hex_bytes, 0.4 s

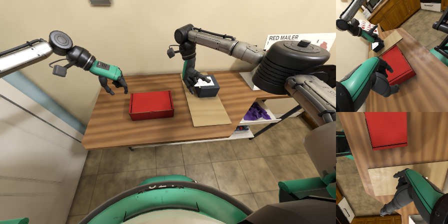R 150 356 402, 68 47 -56, -36 88 30, 71, tips 15 -12 123, 15 106 124, 6 44 75, -10 40 68, -21 39 63. L -213 350 359, 1 100 -1, -99 1 -13, 25, tips 15 -19 124, 15 -75 126, 6 -44 74, -10 -40 66, -22 -39 60. Base. Head -6 49. Camera 1327, 1 81 58, 100 -1 0

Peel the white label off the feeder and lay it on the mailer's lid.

8008008008008008004008008008008008008008008008007FF8017F17FE8007E5800800800800800800BC6800800800800800800800800800800800800800800800890800800800800
